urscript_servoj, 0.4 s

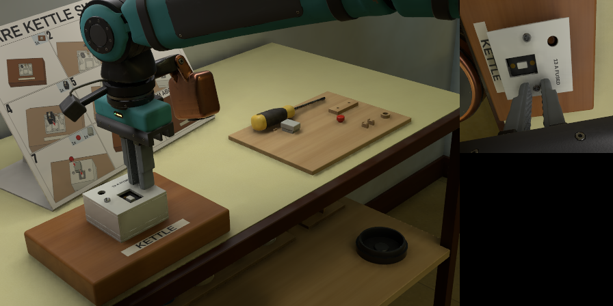R joints -12 1 105 0 74 100, 647 125 99, 0 0 -100, 100 3 0, 14. Camera -66 643 577, 64 -62 -46, -72 -70 -5
servoj([-0.2096, 0.0216, 1.8301, -0.0006, 1.2915, 1.7480])
rq_move(223)

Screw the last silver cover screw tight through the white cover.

servoj([-0.2098, 0.0213, 1.8310, -0.0020, 1.2896, 0.7484])
